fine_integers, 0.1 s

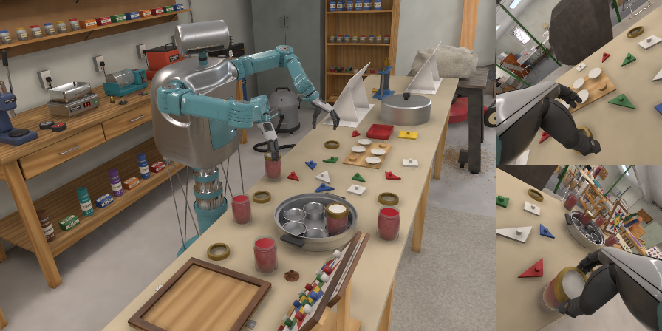R 382 -19 114, 0 0 -100, 64 -77 0, 65, tips 16 5 124, 23 85 125, 7 85 125. L 499 307 134, 1 -7 -100, -98 -21 1, 80, tips 15 1 124, 24 -94 125, 6 -94 125. Base. Camera 1085 -1378 818, -47 77 -44, 87 48 -8
38159,-1875,11389,29513,10761,57,6546,1636,460,12419,2299,8542,12534,696,8469,12504,49854,30691,13385,24068,-19364,780,7974,1482,81,12428,2423,-9395,12548,624,-9390,12499,0,0,0

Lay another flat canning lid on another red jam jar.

38594,-1984,14004,28238,13802,65,5042,1863,4217,11810,2076,6586,12330,684,6755,12201,50081,26281,14129,21236,-19834,3202,9212,1485,655,12428,2421,-10035,12542,624,-10047,12494,2,23,0
